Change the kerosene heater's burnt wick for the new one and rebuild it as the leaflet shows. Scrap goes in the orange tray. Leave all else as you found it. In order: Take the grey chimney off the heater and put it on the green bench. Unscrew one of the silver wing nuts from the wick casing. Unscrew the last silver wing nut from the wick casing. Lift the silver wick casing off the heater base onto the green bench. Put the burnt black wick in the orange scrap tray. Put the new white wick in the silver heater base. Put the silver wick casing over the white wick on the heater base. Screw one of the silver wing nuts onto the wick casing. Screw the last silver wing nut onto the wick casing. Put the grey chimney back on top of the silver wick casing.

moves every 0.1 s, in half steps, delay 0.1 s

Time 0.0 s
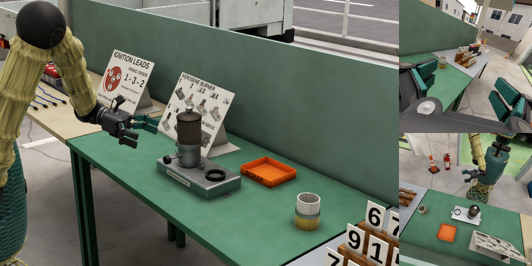C522 R459648624588522459457500409112e406551562

hold
R500496500
R500490500e500492500
R500482500e502482501
R499476502e501474503
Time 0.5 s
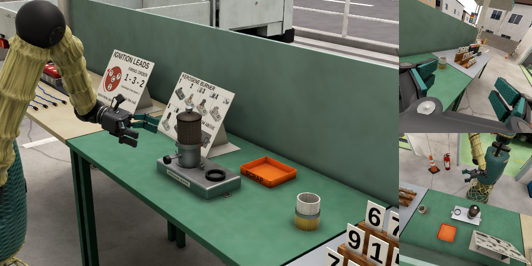C522 R459646624588522458457500410112e405551561

R499468502e501468503
R498460499e500460500
R498452499e497456497
R500446500e493456492
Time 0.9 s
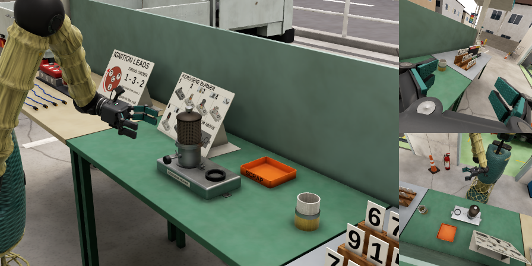C522 R459639624588522458457500410112e405544561

R499450502e496458494
R500458500e500458500
R500458500e500458500
R499460502e501458503
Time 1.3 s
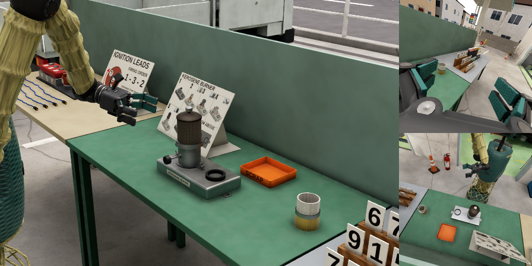C522 R459628624588522458457500410112e405534560

R499460502e501458503
R500458500e500458500
R500458500e500458500
R498456499e500458500
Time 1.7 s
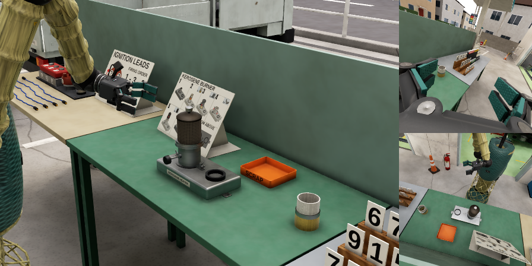C522 R459619624588522458457500410112e405525560

R500458500e502458501
R499458502e500458500
R499460502e500460500
R500460500e500460500
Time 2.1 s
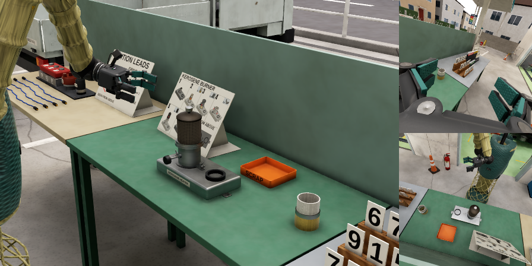C522 R459609624588522459457500409112e405514560

R500460500e502458501
R500458500e499458502
R499460502e499458502
R499458502e500460500
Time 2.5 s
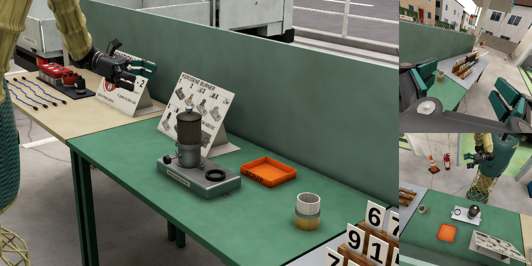C522 R459601624588522458457500410112e405507560

R500458500e501460498
R500460500e502460501
R498458499e500458500
R497458501e499458502
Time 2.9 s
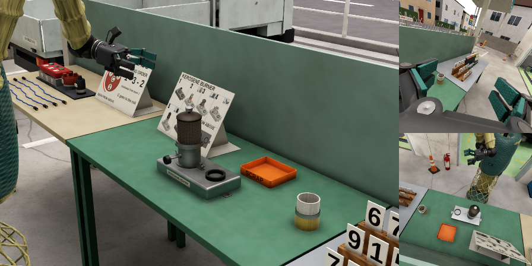C522 R459593624588522459457500409112e405499560

R499458502e499458502
R500458500e500458500
R500458500e500458500
R500460500e502458501
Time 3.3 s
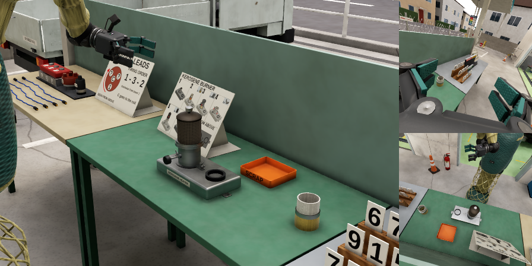C522 R459583624588522459457500409112e405489560

R499462502e503460503
R499466502e505460504
R500472500e506466507
R500480500e505476504
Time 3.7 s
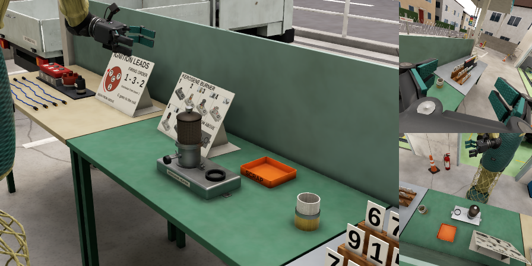C522 R459575624588522459457500409112e406479561

Re501490503
hold
hold
hold
hold
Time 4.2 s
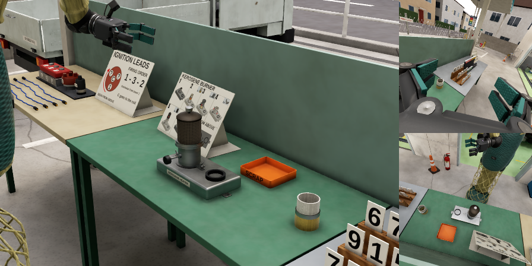C522 R459574624588522458457500410112e406478562

hold
B502500504
B508500515
B515500530
R506502507 B522501544
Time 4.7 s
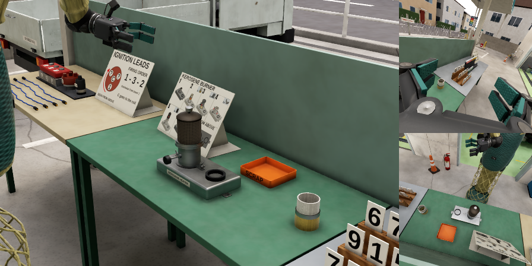C522 R460574627589521460459501409112e408478564

R504502509 B528501556
B532502564
R498498503 B535502571
R498498503 B536503572
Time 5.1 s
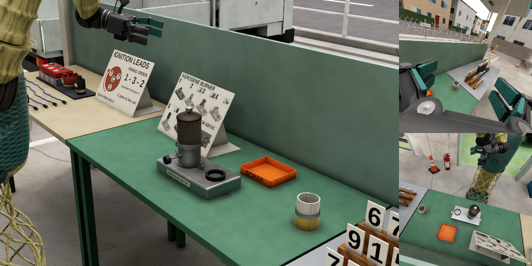C522 R467574661595522477477500403112e429478593

B536502571
B534502565
B530502559
B525501548
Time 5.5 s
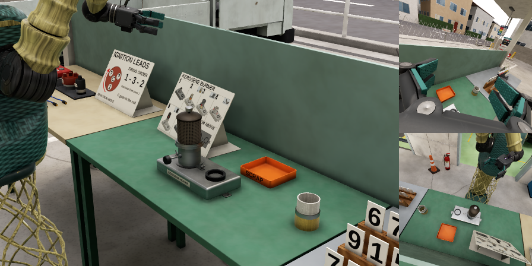C522 R467574700598522497497500400112e443478624

B518501534
R498498494 B510501520
R499498493
R498496491
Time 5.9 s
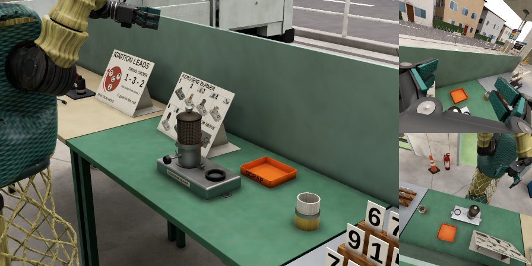C522 R464574716597522505505500400112e446478635

R499498496
hold
hold
hold
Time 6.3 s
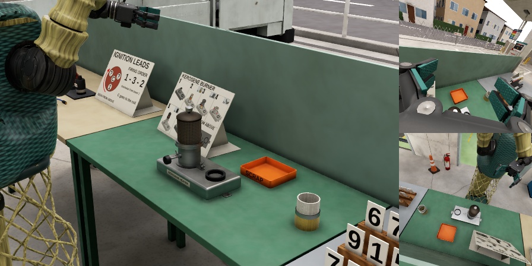C522 R464574715597522506506500400112e447478635

hold
E499501
E483514
E455537
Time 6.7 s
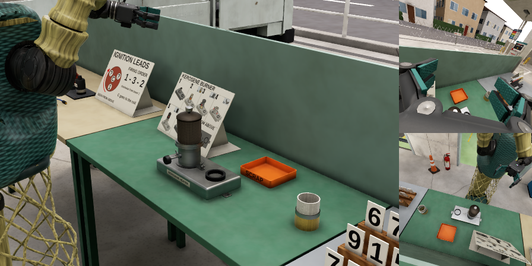C522 R464574715597522506506500400112e447478635

E421565
E398584
E393588
E409574
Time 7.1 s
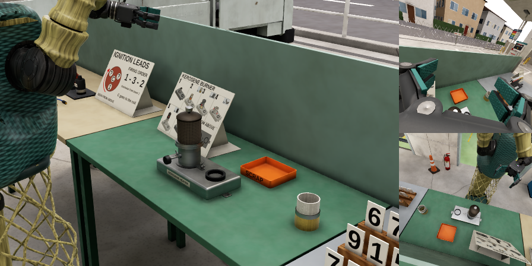C522 R464574715597522506506500400112e447478635

E442548
hold
hold
hold
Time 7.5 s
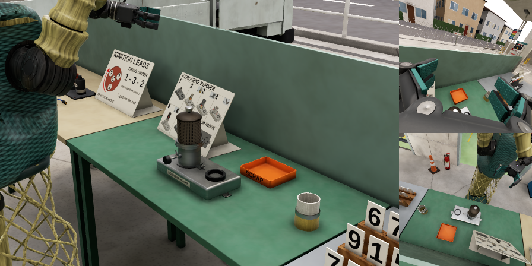C522 R464574715597522506506500400112e447478635

hold
hold
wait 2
R502504501499500502500
R508512501496498505500e506502496
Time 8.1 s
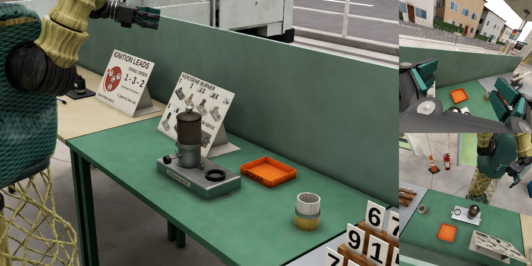C522 R464574715597522506506500400112e447478635

R518524502493496508500e511504493
R529538502491494514500e517506489
R535550502487492519500e525508483
R540562501485488524500e529510478
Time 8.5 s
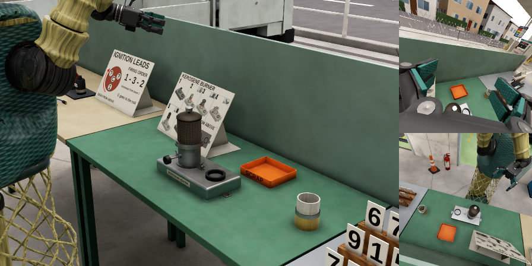C522 R469580715595530507509495401112e449479634

R543572498484486528500e534514474
R544580496483482530500e538516471
R542588494483480532500e541520468
R540592488482478534500e543522466
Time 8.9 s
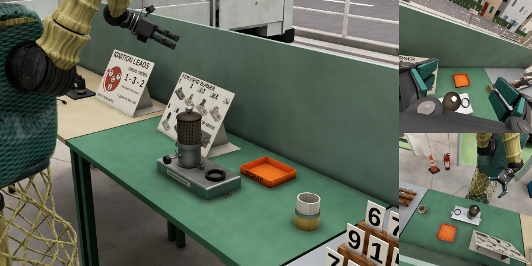C522 R479599715584552513524485404112e458482628

R534594486483476536500e545522463
R527594484488474536500e543522462
R519590481490472535500e541524461
R512584479493472533500e539524461
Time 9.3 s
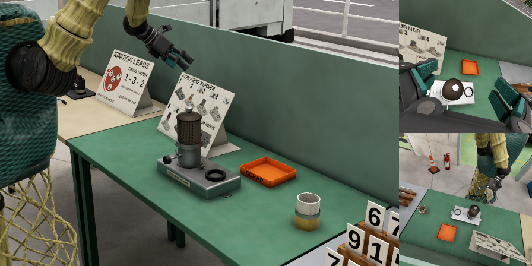C522 R485617712568571519543483411112e464486624

R506576477493474532500e538524463
R500568477496476528500e533524467
R496558480498478525500e528520469
R494548481499482521500e524518474
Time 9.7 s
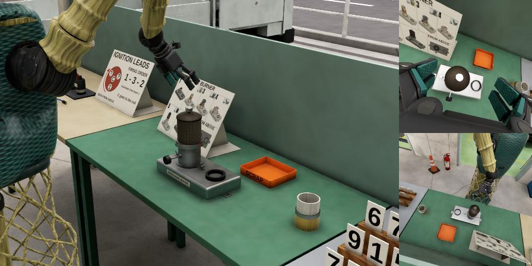C522 R486633707547584527561491422112e472491617

R494536485500486517500e517514481
R496526488502490513500e513510486
R496518492501492509500e508506490
Re504504495
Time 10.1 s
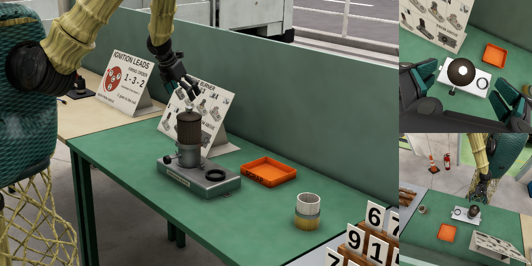C522 R486640704534589532569499428112e476495612

hold
R497498501
hold
hold
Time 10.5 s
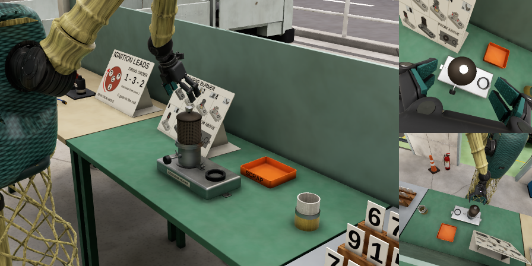C522 R485641704533589532570500429112e477495612

hold
R502516507496500505460
R506532515493500508460
R511546523491498507460
R513552524494498506460
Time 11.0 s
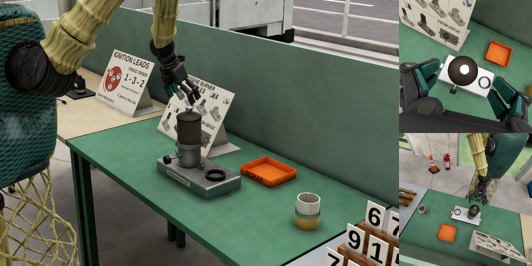C522 R486644705530591530570500429098e478496616

R511544517497500503475
R508530507
R503512503
hold
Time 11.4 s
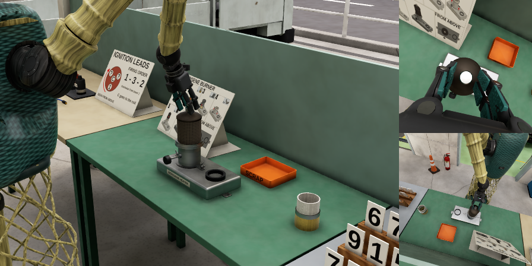C522 R489654708527592527570500429048e483502625

R497498501
R498500499500500500460
R500500500500500500460
R500500500500500500463
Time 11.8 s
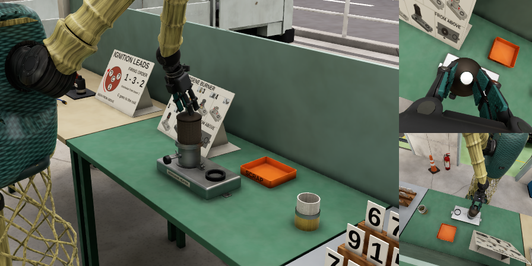C522 R488654709527592527571500429037e483502625

hold
hold
hold
hold
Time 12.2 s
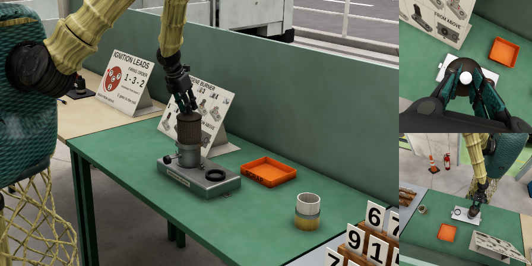C522 R488654709527592527571500429026e483502625

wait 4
R499498502
hold
hold
R497498501
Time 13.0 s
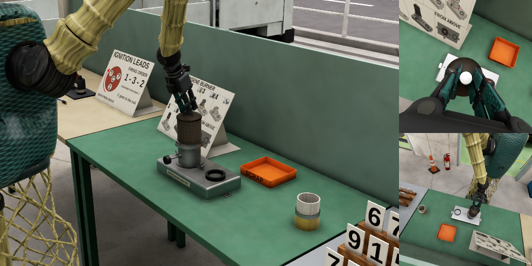C522 R489654709527592527571500429026e483502625

R497496501
R497478501
R500458500
R501446503
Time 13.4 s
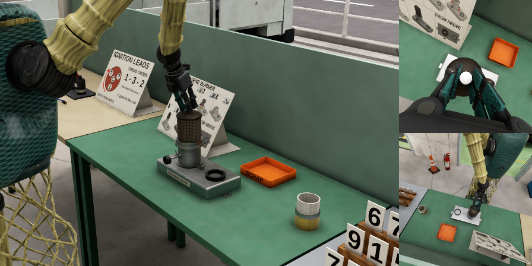C522 R489650709527593527571500429026e479498624

R506446506
R523464514e472476501
R541486523e492494512
R562498536500502500500
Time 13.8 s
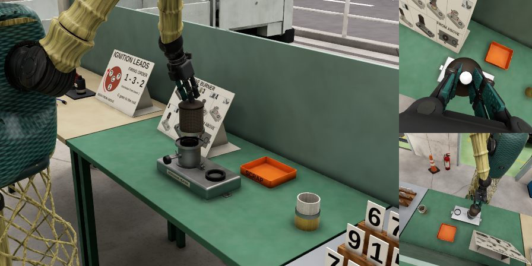C522 R492643711527592527571500429026e474493623

R577498546
R581498547501502498500
R578504544503504499500
R571526539
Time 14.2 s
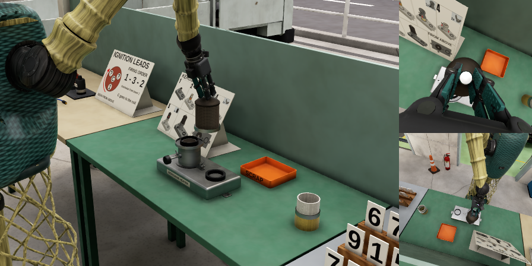C522 R510644721527593526569500428026e481500628

R563552537501502498500
R554574534501504498500
R545586530
R535592523501502498500
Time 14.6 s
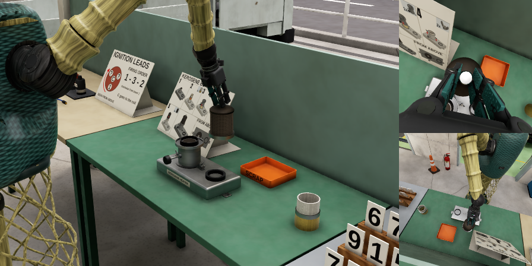C522 R523659728528593526567500426026e489512640

R528594516501502498500e521558573
R521590512e520558564
R514584509500502500500e523562548
R505572504e522554533
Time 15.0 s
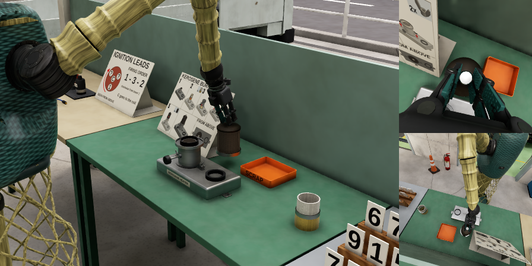C522 R528676731529592525566500425026e492521651

R500556500e519544519
R496534499e514530507
R496520501500500500522e510518501
R496508501e504508501
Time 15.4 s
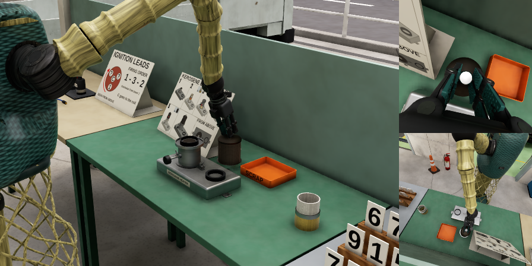C522 R529688731529592525566500425027e497531656

Re502502501
hold
hold
hold
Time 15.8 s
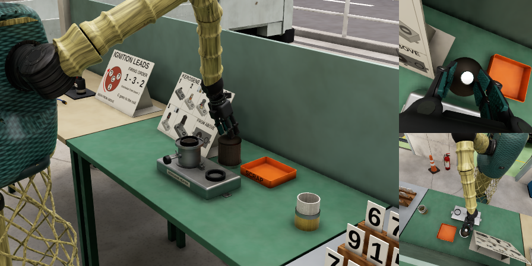C522 R529688732529592525566500425048e497532656

hold
R491478495
R484458486
R470442471499492497500
R456442457495482496500e472438465
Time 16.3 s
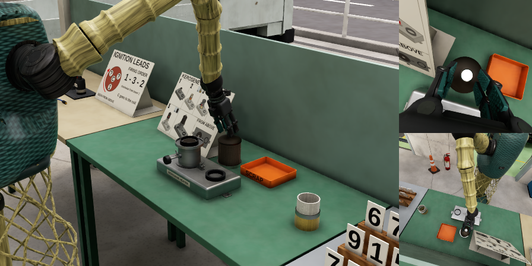C522 R527684730529592525566500425048e496528653

R444452442490470492500e468438464
R436466429484458490500
R433474420482446490500
R435478414480436491500
